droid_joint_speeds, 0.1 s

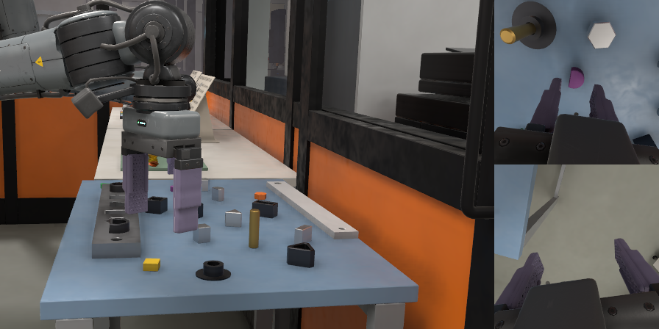R joints -7 -11 32 117 -19 -106 -46, 330 -376 152, 0 0 -100, 51 -86 0, 94. L joints 4 2 24 85 7 -90 -11, 418 423 53, 0 0 -100, 34 -94 0, 39. Torso joints 588. Base. Camera 290 -1086 333, 20 97 -17, 98 -19 3

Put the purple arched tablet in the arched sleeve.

[0.00, 0.00, 0.00, 0.00, 0.00, 0.00, 0.00, 0.00, -0.01, -0.04, 0.03, -0.13, 0.02, 0.24, 0.03, 0.58, 0.000, 0.000, 0.000, 0.00]
